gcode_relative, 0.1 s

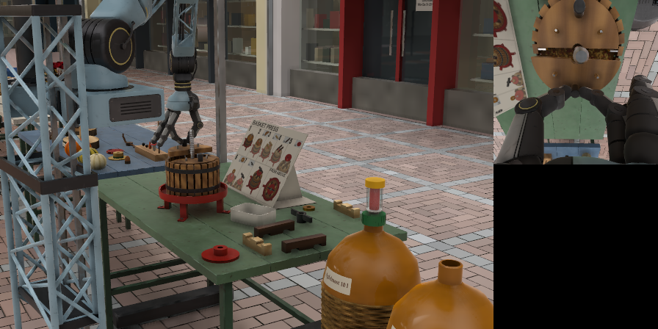R 573 475 253, 0 0 -100, -99 13 0, 11, tips 0 -19 175, 30 106 171, 0 15 176, -30 106 171. Camera -624 -1579 707, 57 79 -23, 81 -58 -1

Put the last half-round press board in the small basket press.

G91 G1 X-0.7 Y-0.1 Z0.1 A0.0 B0.0 C0.0 S0.0
